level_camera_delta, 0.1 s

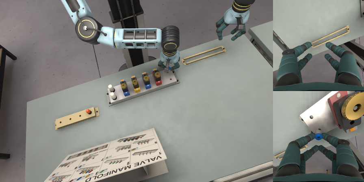R 69 682 465, 3 99 15, -97 0 23, 12, tips 19 -14 130, 19 14 131, -19 6 128, -19 -5 128. L 327 591 540, 0 100 -1, -99 0 17, 35, tips 18 26 131, 19 -26 131, -19 -26 131, -19 26 131. Base. Camera 763, -12 89 43, 99 14 0

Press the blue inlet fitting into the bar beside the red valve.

R500502500500500500488t500507498i500486495m500496499r500504499 L500500500500500500501t500500500i500499500m500500500r500500500 B500500500
